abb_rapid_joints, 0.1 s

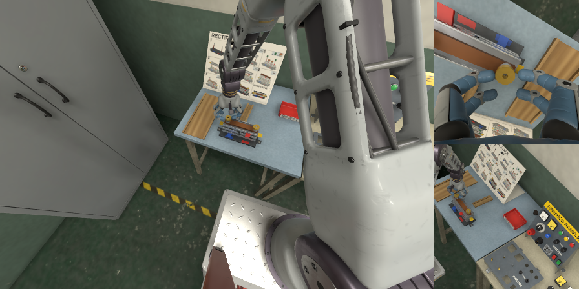R joints -34 48 103 0 29 -79, 659 311 918, 0 0 -100, -39 92 0, 34, tips 18 -25 131, 18 25 131, -18 24 130, -18 -24 130. Torso joints 548. Camera 187 210 1502, 46 15 -88, 31 -95 0
MoveAbsJ [-33.8,48.5,102.9,0.1,28.6,-79.4], vmax, fine, tool0;
g_MoveTo 33.9;
Set_thumb [18.1,-24.9,130.6];
Set_index [18.4,25.0,131.0];
Set_middle [-18.4,24.0,130.2];
Set_ring [-18.4,-24.1,130.3];
Set_torso [548.2];

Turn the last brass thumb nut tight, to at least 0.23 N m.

MoveAbsJ [-34.7,48.2,103.7,0.1,27.7,-107.4], vmax, fine, tool0;
g_MoveTo 34.1;
Set_thumb [18.1,-25.4,130.9];
Set_index [18.4,25.2,130.9];
Set_middle [-18.4,24.2,130.3];
